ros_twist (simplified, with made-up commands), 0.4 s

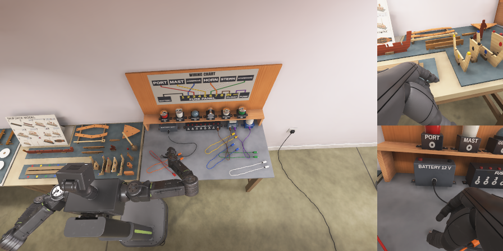R 434 -325 87, 21 54 -82, 93 -37 0, 12, tips 12 22 105, 13 57 105, 6 36 62, -8 34 56, -18 33 50. L 170 388 79, 10 -56 -82, -99 -17 0, 60, tips 13 11 103, 13 -88 104, 5 -37 63, -8 -34 55, -18 -32 50. Base. Camera -167 -580 1538, 50 5 -87, -1 -100 -6

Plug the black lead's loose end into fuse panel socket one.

right_twist: {linear: {x: -0.001, y: 0.006, z: 0.003}, angular: {x: -0.01, y: 0.00, z: 0.00}}
right_gripper: {position: 0.012}
right_thumb: {thumb_x: 0.000, thumb_y: 0.000, thumb_z: 0.000}
right_index: {index_x: 0.000, index_y: 0.000, index_z: 0.000}
right_middle: {middle_x: 0.000, middle_y: 0.000, middle_z: 0.000}
right_ring: {ring_x: 0.000, ring_y: 0.000, ring_z: 0.000}
right_little: {little_x: 0.000, little_y: 0.000, little_z: 0.000}
left_twist: {linear: {x: -0.001, y: 0.006, z: -0.003}, angular: {x: -0.01, y: 0.00, z: 0.00}}
left_gripper: {position: 0.060}
left_thumb: {thumb_x: 0.000, thumb_y: 0.000, thumb_z: 0.000}
left_index: {index_x: 0.000, index_y: 0.000, index_z: 0.000}
left_middle: {middle_x: 0.000, middle_y: 0.000, middle_z: 0.000}
left_ring: {ring_x: 0.000, ring_y: 0.000, ring_z: 0.000}
left_little: {little_x: 0.000, little_y: 0.000, little_z: 0.000}
cmd_vel: {linear: {x: 0.003, y: -0.054}, angular: {z: 0.000}}
